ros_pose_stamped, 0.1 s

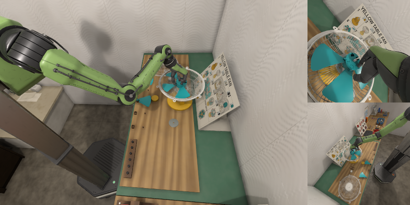R 522 -466 216, -23 -3 -97, 59 -80 -11, 14, tips 15 26 124, 15 67 125, 6 43 74, -10 40 66. Base. Camera -92 -714 887, 50 36 -79, 51 -86 -7
pose: {position: {x: 0.5219, y: -0.4656, z: 0.2158}, orientation: {x: -0.941, y: -0.317, z: 0.113, w: 0.020}}
gripper: {position: 0.0141}
thumb: {thumb_x: 0.0148, thumb_y: 0.0259, thumb_z: 0.1241}
index: {index_x: 0.0151, index_y: 0.0671, index_z: 0.1254}
middle: {middle_x: 0.0063, middle_y: 0.0431, middle_z: 0.0737}
ring: {ring_x: -0.0098, ring_y: 0.0398, ring_z: 0.0659}
base: {forward: 0.0000, left: 0.0000, turn_left: 0.000}

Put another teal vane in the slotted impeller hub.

pose: {position: {x: 0.5193, y: -0.4542, z: 0.2137}, orientation: {x: -0.941, y: -0.318, z: 0.117, w: 0.028}}
gripper: {position: 0.0144}
thumb: {thumb_x: 0.0147, thumb_y: 0.0260, thumb_z: 0.1241}
index: {index_x: 0.0147, index_y: 0.0672, index_z: 0.1256}
middle: {middle_x: 0.0062, middle_y: 0.0432, middle_z: 0.0735}
ring: {ring_x: -0.0098, ring_y: 0.0398, ring_z: 0.0660}
